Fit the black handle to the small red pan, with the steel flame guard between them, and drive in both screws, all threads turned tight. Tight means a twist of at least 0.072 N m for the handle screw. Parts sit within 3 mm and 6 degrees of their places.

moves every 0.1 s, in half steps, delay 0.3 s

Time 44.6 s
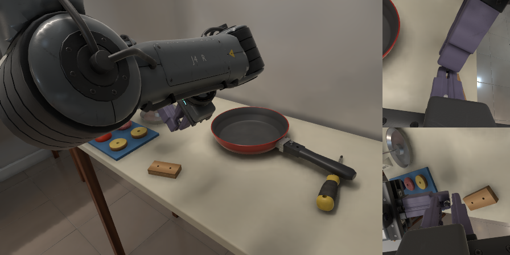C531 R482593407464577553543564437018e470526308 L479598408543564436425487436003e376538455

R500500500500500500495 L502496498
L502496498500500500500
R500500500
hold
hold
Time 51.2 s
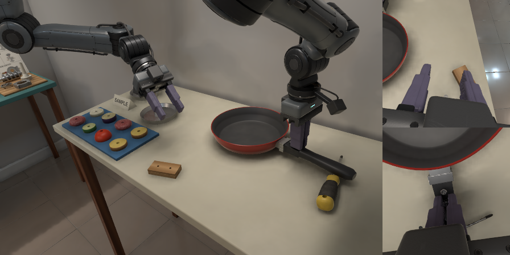C531 R553613398500600500578500562008e513511345 L477591415543564437418500443045e372537461

hold
hold
hold
R500498502
hold
hold
R500498502500500500517
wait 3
R500500500
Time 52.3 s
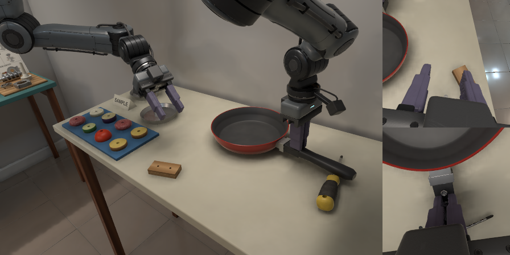C531 R553613398500600500578500562008e513511345 L477591415543564437418500443045e372537461

hold
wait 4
R500502498
hold
hold
hold
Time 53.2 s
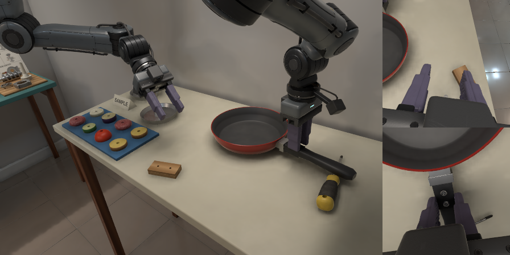C531 R553613398500600500578500562025e513511345 L477591415543564437418500443045e372537461

R500492500
R500484496500504500527
R503482484500516500500
R503484468500530500500
R505492449500546500500
R506500435500560500500
